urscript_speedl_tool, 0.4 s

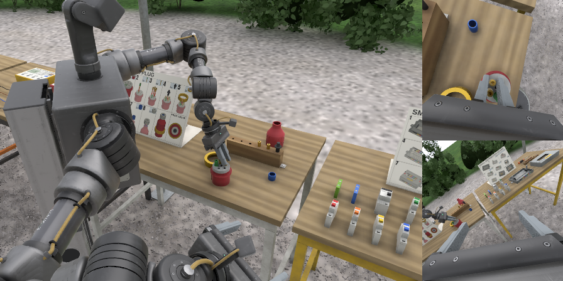R 79 488 407, 63 42 66, 62 25 -75, 110. L 53 730 1034, 38 90 -21, -48 0 -88, 19. Base. Camera 1684, 0 53 85, 100 0 0

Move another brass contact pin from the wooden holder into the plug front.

speedl(in_tool([0.000, 0.000, 0.000, 0.00, 0.00, 0.00]), a=5) # right
rq_move(0) # right
speedl(in_tool([0.072, -0.090, -0.080, 0.07, 0.03, -0.13]), a=5) # left
rq_move(205) # left
set_base([0.000, 0.000, 0.000])
